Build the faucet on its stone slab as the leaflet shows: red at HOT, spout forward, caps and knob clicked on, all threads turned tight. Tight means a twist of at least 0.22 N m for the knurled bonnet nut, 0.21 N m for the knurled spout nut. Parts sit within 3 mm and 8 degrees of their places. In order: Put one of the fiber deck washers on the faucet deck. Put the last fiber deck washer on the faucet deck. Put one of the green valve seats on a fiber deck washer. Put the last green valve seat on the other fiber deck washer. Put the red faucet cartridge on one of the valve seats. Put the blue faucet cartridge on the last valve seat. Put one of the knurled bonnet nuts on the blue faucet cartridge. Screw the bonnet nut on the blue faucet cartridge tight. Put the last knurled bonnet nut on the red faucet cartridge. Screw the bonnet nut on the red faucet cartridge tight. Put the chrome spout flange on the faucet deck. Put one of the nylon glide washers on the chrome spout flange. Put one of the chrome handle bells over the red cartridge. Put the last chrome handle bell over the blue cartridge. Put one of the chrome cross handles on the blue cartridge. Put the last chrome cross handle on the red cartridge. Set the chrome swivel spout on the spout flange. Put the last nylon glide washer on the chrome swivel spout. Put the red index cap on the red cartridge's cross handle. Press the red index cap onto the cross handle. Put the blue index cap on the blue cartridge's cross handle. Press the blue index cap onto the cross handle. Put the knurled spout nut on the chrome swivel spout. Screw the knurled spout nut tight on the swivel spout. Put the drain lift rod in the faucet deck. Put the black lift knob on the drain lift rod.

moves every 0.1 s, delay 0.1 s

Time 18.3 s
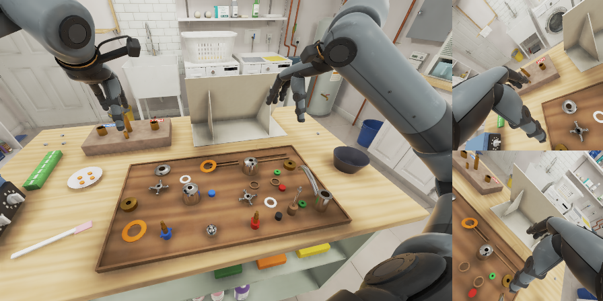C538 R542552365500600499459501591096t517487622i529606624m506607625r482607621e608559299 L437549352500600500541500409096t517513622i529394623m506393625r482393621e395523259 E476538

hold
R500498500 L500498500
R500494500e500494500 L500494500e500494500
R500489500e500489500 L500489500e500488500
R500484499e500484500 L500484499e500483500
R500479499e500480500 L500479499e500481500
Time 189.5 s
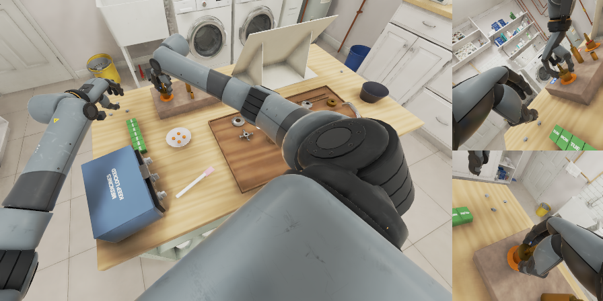C556 R437625410499600497423501563034t514521623i526571625m506571624r487541562e524581338 L405608379505588547491547412031t517477624i526429625m506429624r485429621e409586247 E460557

R500501500500534499500t507530491i499485496m500486495
R501501501500542498500t508532490i499485496m500485495r500501497
R501501501499536499500t511531490e483501495
R500500501500526499500m500484494r500501498
R499500499500514500500t515531490i499484495m500487495r500501499
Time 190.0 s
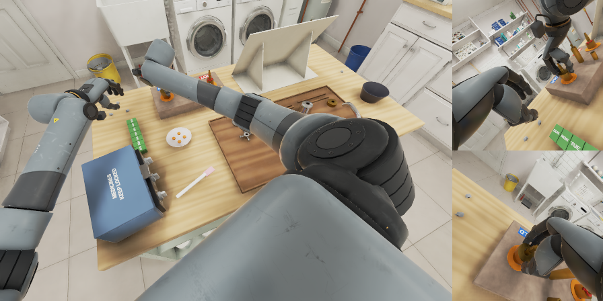C556 R437625410499600497468503595032t509522623i526571624m506570624r487541558e519584335 L405608379505588547491547412031t517477624i526429625m506429624r485429621e409586247 E460557

R497500498500505500500
Ri498483496m500491497r500501499
R494500498 L498501499500499500500
L497501499
R493500498t513530490i498481495
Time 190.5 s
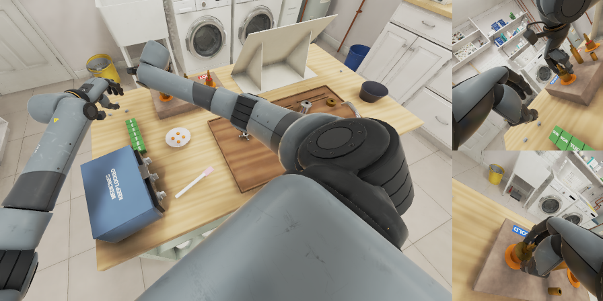C556 R438625410500600497480503598029t512524622i526572625m506566623r486543556e517583335 L405608379504588547491547412031t517477624i526429625m506429624r485429621e409586247 E460557

Rt511525493i498484496m500493498
R493500498500497501500t505511498i499493499m500497499
R493500498500494501500t500499500i500501500m500501500
R493500498499492501500i500501500
R494500498499492500500t500499500i500502500m500502500
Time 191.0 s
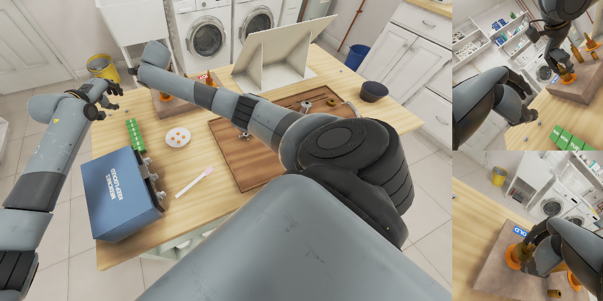C556 R437625410499600498475502597032t511522623i526573625m506567623r486543556e517584335 L405608379504588547491547412031t517477624i526429625m506429624r485429621e409586247 E460557

R495500498500493500500t502499500i500502500m500501500 L499500500
R498499498500493501500t502497500i500504500m500503500r500500501
R499499499500488501500t505498500i500503500m500505500r500499505 L501499500
R500500500500483501500t506498501i500501500m500505501 L502500501
R502500500500484501500t504500501i500499500m500504501r500499505 L502500501
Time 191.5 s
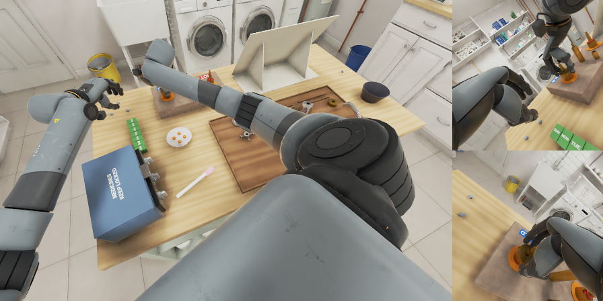C556 R437625410499600497458502591042t513517623i526577625m506574624r487542559e520584335 L405608379504588547492547412031t517477624i526429625m506429624r485429621e409586247 E460557

R502499500500488501500m500501501r500499505 L501500500500501500500
R500499500500493500500r500499505
Rm500499500r500499504
hold
Rt501502500i500498500m500498500
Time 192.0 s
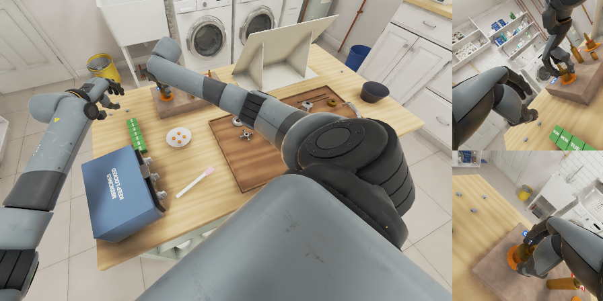C556 R437625410499600497445502583042t516517624i526576625m506576625r487541566e523583337 L406608379505588547491547412031t517477624i526429625m506429624r485429621e409586247 E460557

R499500499t501506500i499494500m500495500 L499500499
Rm500494500
Rt500501500i499494500m500494500
Rt500505499i500497499m500498499
Rt501518496i499491498m500493497r500500498
Rt503530491i499486496m500488495r500500497
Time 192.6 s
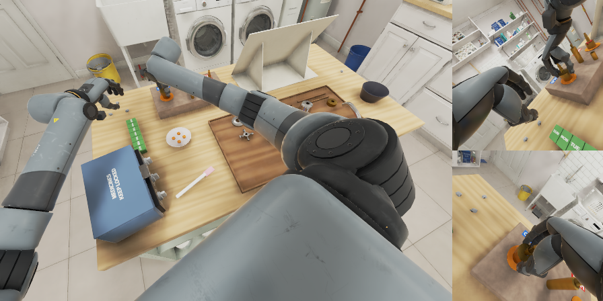C556 R437625410499600497445502583037t516519624i526572625m506571625r487540567e523583336 L405608379505588547491547412031t517477624i526429625m506429624r485429621e409586247 E460557

Rt504534489i499484495m500485494
Ri499483495m500484494r500500497
R499499500500502500500r500500497
R499499500500504500500
R500499500500514500500t505533489r500500497
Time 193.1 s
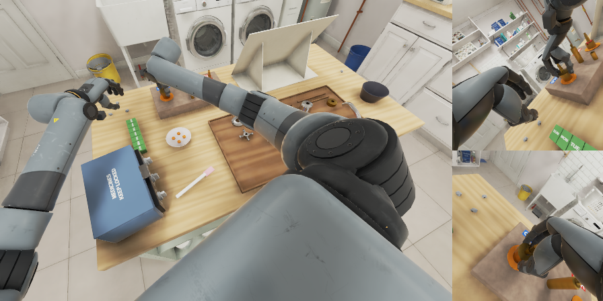C556 R437625410499600497446503584033t515521623i526571624m506571624r487540562e522583336 L405608379505588547491547412031t517477624i526429625m506429624r485429621e409586247 E460557

R500499500500525499500
R500499500500526499500
R501499501500519499500t508532490r500501498
R502499501500510500500
Rt512533489i499486496m500483494r500501498 L501499500500499500500
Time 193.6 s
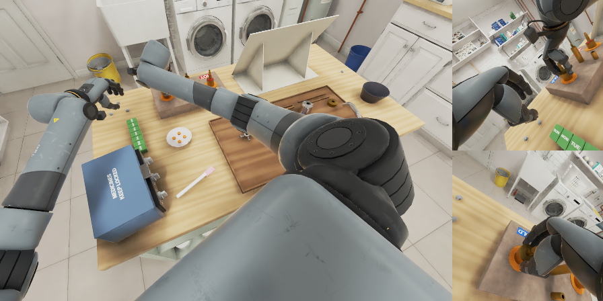C556 R437625410499600497476503597032t511522623i526569624m506572624r487541559e517584334 L405608379505588547491547412031t517477624i526429625m506429624r485429621e410586247 E460557

R503499501500502500500 L502499501
L502499500500500500500
Rt511528492i499488497m500486495r500501499 L501499500
Rt504512498i500495499m500494498
Rt499500500i500501500m500501500r500500501 L501500500
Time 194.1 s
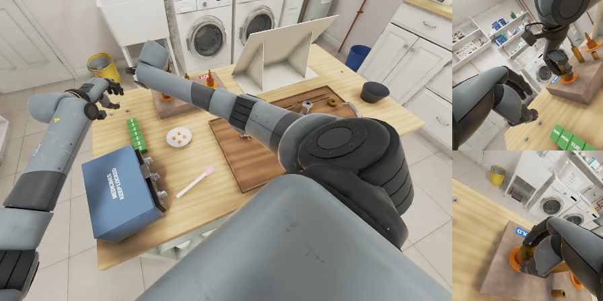C556 R437625410499600497479503598033t512521623i526570624m506572624r486542557e517584334 L405608379505588547491547412031t517477624i526429625m506429624r485429621e410586247 E460557

Rt499499500r500499501
R502500500t500499500i500501500m500502500 L500500499
Rt500499500i500501500m500503500
Rt500496499i500503500m500505500
Rt503493500i501507500m500505500r500499504
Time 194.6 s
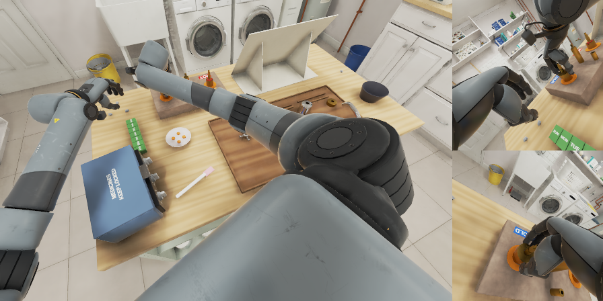C556 R437625410499600497480503598040t511518623i526573624m506575624r487542558e516584334 L405608379505588547491547412031t517477624i526429625m506429624r485429621e409586247 E460557

R499500499t504496500i501507500m500503500r500499505
Rt504499500i500503500m500501500r500499506
Rt503501500r500500505 L499499499
Rr500500504
Ri500499500 L500500500
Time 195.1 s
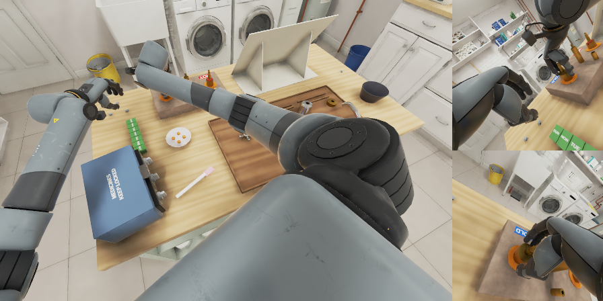C556 R437625410499600497480503598048t516515623i526579625m506578624r487540565e516584334 L405608379505588547491547412031t517477624i526429625m506429624r485429621e409586247 E460557

hold
R501500501t500501500
L501500500
hold
hold
R500484499
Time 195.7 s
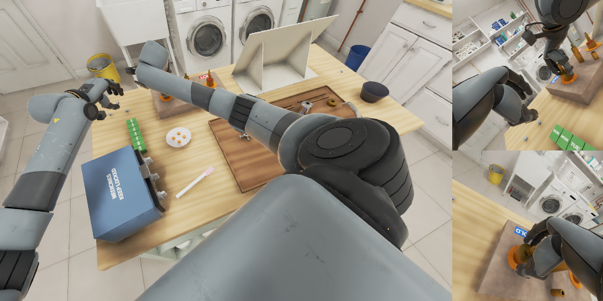C556 R437625410499600497480503598047t517515623i526578625m506578624r487540566e516584334 L405608379505588547491547412031t517477624i526429625m506429624r485429621e409586247 E460557

R500467499e503489507
R500456499
R503454499
R513457499500501500500
R526466500500503499500t500499500
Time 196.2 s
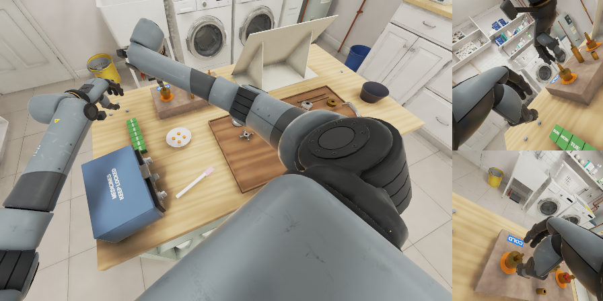C556 R437608410499600497480503598046t517515623i526578625m506578624r487540566e517579337 L405608379505588547491547412031t517477624i526429625m506429624r485429621e409586247 E460557

R540484500500505499500
R551500500500507500500
R555509500500507500500 L501499500
R554509500499507499500e543512496
R554510499499507499500
